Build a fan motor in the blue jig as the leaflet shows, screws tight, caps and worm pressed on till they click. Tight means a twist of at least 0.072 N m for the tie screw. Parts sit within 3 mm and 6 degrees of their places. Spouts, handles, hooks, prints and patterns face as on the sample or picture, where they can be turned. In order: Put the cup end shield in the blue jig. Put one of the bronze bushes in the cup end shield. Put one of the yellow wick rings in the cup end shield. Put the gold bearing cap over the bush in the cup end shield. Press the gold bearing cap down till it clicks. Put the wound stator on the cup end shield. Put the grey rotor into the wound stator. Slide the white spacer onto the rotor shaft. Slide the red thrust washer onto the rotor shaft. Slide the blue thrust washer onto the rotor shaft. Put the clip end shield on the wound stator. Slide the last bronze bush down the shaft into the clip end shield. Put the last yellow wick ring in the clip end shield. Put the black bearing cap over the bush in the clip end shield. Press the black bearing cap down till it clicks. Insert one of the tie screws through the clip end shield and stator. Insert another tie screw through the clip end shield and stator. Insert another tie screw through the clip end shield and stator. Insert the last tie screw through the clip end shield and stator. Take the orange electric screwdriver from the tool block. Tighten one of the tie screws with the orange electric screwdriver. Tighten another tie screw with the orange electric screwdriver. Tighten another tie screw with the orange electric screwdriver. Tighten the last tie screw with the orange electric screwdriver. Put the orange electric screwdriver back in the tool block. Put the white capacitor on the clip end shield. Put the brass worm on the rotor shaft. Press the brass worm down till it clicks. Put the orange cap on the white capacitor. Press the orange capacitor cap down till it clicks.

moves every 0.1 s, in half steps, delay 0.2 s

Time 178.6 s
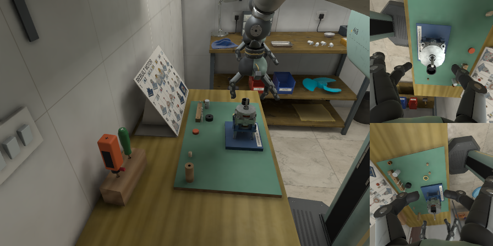C536 R568595491495598483597500474045t500468629i523603629m500531630r477603629e625509551 L553601432500600503401500513086t500554645i523402633m500451647r477402633e549500362

Lt500498500
Lt500498500
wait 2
Rt500498502m500502502
Rt500490510m500511510
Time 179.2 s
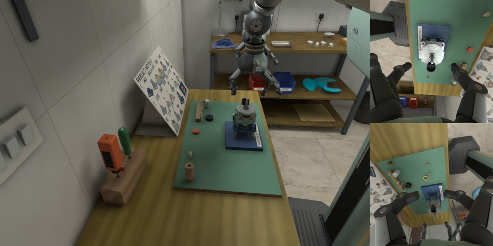C536 R568595491495598483597500474045t500468629i523603629m500531630r477603629e625509551 L553599433501600503401500513084t500552645i523398629m500450647r477398629e549500362

Rt500478516m500526516
Rt500465514m500532514
Rt500467507m500527507
Rm500519501
Rt500488498
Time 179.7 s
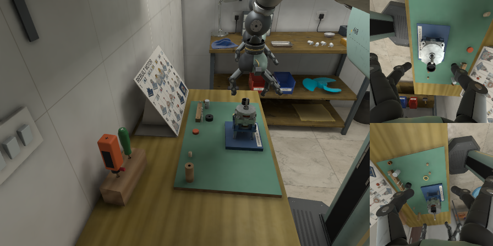C536 R568595491495598483597500474100t500442646i523603629m500560647r477603629e625509551 L553599433501600503401500513084t500552645i523398630m500450647r477398629e549500362

hold
hold
R499496498t500503500m500496500 L501490484t500497500m500504500
R496494498t500507500m500492500 L502482464500498500500t500493500m500507500
